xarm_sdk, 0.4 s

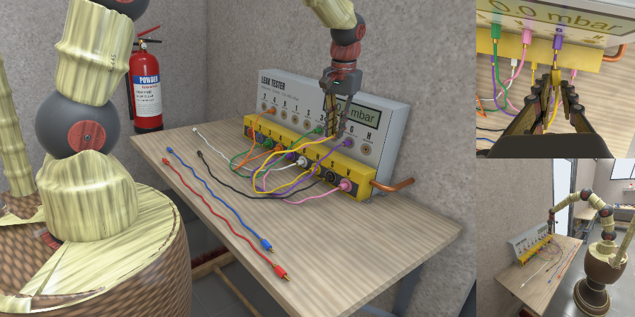R 685 -159 201, 14 0 -99, -3 -100 -1, 16. Base. Camera -174 -527 527, 68 59 -43, 66 -75 4
arm.set_servo_cartesian([685.2, -159.1, 201.5, -179.4, -8.1, -1.9])
arm.set_gripper_position(105)
base.move(0.0, 0.0, 0.0)

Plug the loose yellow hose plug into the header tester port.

arm.set_servo_cartesian([706.0, -219.1, 161.4, -179.9, -8.0, -12.6])
arm.set_gripper_position(0)
base.move(0.1, 0.0, 0.0)
